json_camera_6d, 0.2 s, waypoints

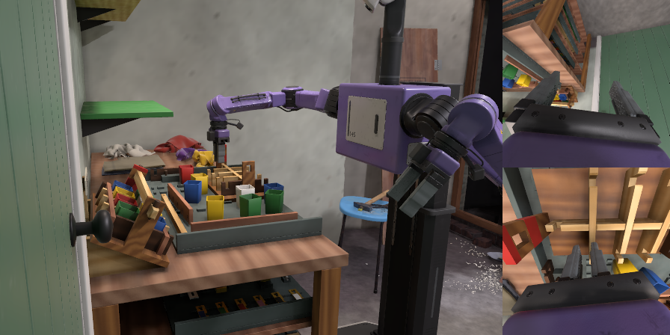R -129 -34 1722, 0 98 22, 49 19 -85, 20. L 308 67 875, -57 79 23, -8 22 -97, 94. Base. Camera 470, 1 -97 -23
{"right": {"position": [-0.129, -0.034, 1.722], "rotation": [0.871, -0.104, 0.480, 0.491, 0.194, -0.849], "gripper": 0.020}, "left": {"position": [0.308, 0.067, 0.875], "rotation": [0.814, 0.577, 0.064, -0.083, 0.224, -0.971], "gripper": 0.094}, "base": [0.000, 0.000, 0.000]}

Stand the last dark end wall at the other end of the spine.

{"right": {"position": [-0.158, -0.040, 1.738], "rotation": [0.668, -0.167, 0.725, 0.744, 0.159, -0.649], "gripper": 0.020}, "left": {"position": [0.308, 0.067, 0.875], "rotation": [0.815, 0.576, 0.067, -0.078, 0.223, -0.972], "gripper": 0.094}, "base": [0.000, 0.000, 0.000]}
